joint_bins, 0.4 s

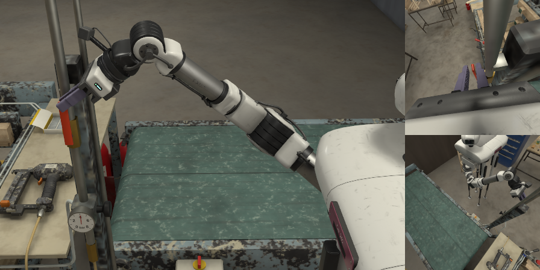R joints -49 114 -54 53 -106 80 15, 371 703 649, 0 81 -59, 100 1 1, 17. Torso joints 633. Camera -546 417 1117, 86 0 -52, -1 -100 -1

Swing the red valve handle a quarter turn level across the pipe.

125 127 126 124 127 125 126 32 128
